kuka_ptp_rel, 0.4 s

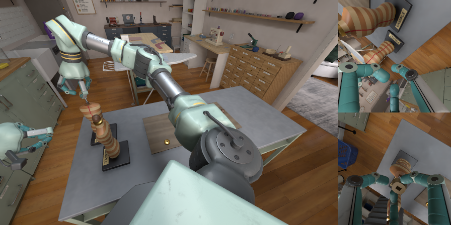R joints 98 36 -77 65 -127 118 -59, 638 -261 286, 15 18 -97, -63 -74 -23, 29, tips 0 -22 131, 21 10 132, -21 10 132. L joints 71 13 -51 95 -142 102 149, 562 -74 243, 24 -59 -77, -29 71 -64, 9, tips 0 0 147, 17 -9 108, -16 -10 108. Torso joints 416. Base. Head -59 42. Camera 71 -73 597, 38 -63 -67, -85 -52 0

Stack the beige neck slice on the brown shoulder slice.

R: PTP_REL {A1 -2.22, A2 -0.08, A3 -0.50, A4 1.00, A5 -0.30, A6 -1.58, A7 0.61}
R: GRIP(14.1)
L: GRIP(9.6)
